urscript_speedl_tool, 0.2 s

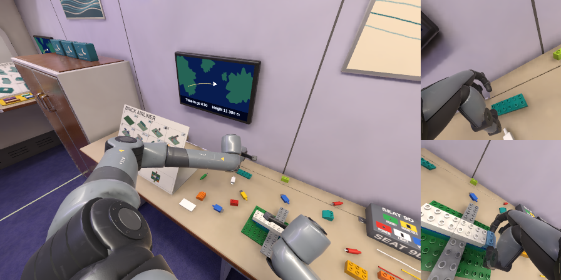R 276 574 263, 1 100 1, 77 -1 64, 14, tips 16 25 107, 26 67 109, 6 45 63, -14 42 56. L 138 562 603, 3 100 5, -38 6 -92, 26, tips 17 -17 108, 27 -75 109, 6 -44 75, -13 -40 67. Base. Head 45 35. Camera 1394, 0 57 82, 100 0 0

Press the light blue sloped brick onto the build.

speedl(in_tool([0.008, 0.006, 0.004, 0.00, 0.00, 0.00]), a=5) # right
rq_move(254) # right
set_thumb([0.000, 0.000, 0.000]) # right
set_index([0.000, 0.000, 0.000]) # right
set_middle([0.000, 0.000, 0.000]) # right
set_ring([0.000, 0.000, 0.000]) # right
speedl(in_tool([0.000, 0.000, 0.000, 0.00, 0.00, 0.00]), a=5) # left
rq_move(187) # left
set_thumb([0.000, 0.000, 0.000]) # left
set_index([0.000, 0.000, 0.000]) # left
set_middle([0.000, 0.000, 0.000]) # left
set_ring([0.000, 0.000, 0.000]) # left
set_base([0.000, 0.000, 0.00])
set_head([0.00, 0.00])
